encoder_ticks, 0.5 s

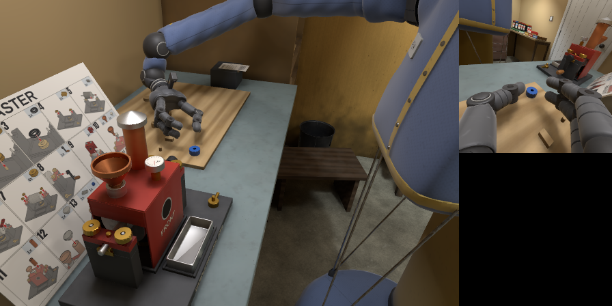R joints 82 41 -100 88 -56 70 97, 664 -71 870, -63 74 -23, 71 67 20, 38, tips 0 -31 177, 15 30 179, -15 30 178. Torso joints 606. Camera 420 673 1293, 13 -83 -55, -98 -18 3
2978,2511,914,3049,1408,2840,3154,38,0,-31,177,15,30,179,-15,30,178,606

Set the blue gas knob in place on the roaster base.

2980,2521,919,3107,1430,2733,3141,38,0,-31,176,15,30,179,-15,29,178,606
